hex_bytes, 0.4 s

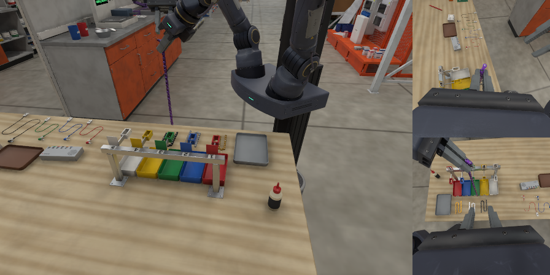R -152 171 878, -7 82 -57, -99 0 12, 30. L -137 192 735, -62 71 32, 45 -1 89, 6. Camera 580, -1 59 81, 100 2 0

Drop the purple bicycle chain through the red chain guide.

7EE7FB7FA800800800B9679E7655CFB596E8458FFC
